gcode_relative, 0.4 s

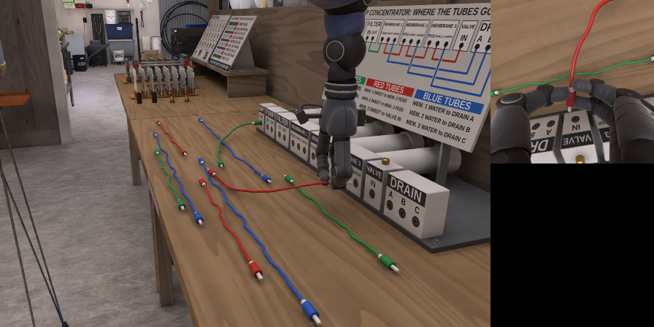R 665 -698 68, -1 1 -100, 53 85 0, 4, tips 0 -16 158, 15 9 161, -15 13 160. Base. Camera 63 -1278 391, 53 79 -32, 83 -56 0

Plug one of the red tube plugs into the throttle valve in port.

G91 G1 X23.8 Y-15.1 Z-33.1 A0.1 B0.4 C16.2 S0.0
